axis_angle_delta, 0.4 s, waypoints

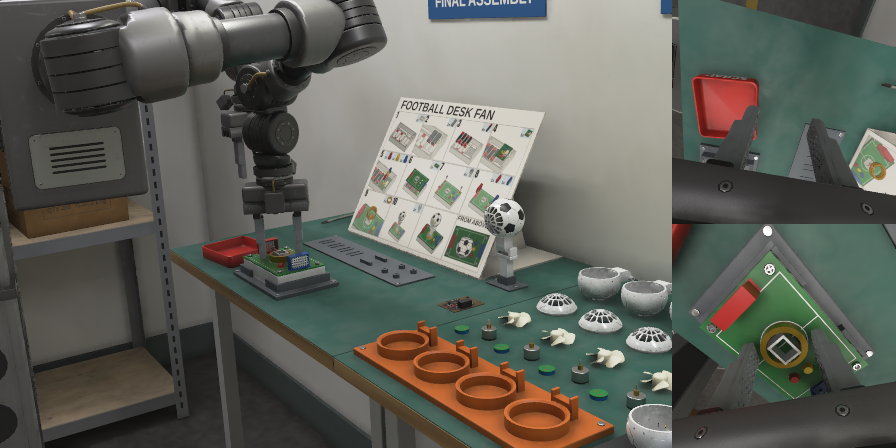R 374 28 54, 0 0 -100, 93 -37 0, 51. L 411 280 152, 0 0 -100, 99 14 0, 46. Base. Camera -32 -1339 469, 34 91 -25, 93 -37 -6

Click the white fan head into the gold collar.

right position: 1.1 -0.8 2.1; rotation: -0.02 0.05 -1.00 0.8
left position: 0.0 0.0 0.0
base: 0.0 0.0 0.0
